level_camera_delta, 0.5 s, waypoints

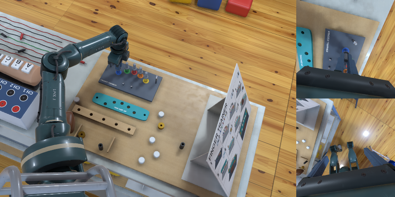R 173 890 64, 0 100 0, 31 0 -95, 110. L -57 1141 819, -1 100 1, 38 -1 93, 10. Base. Camera 1217, 6 87 50, 100 -7 0

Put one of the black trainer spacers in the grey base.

R501500500500500500500 L500491500500500500515 B500500500
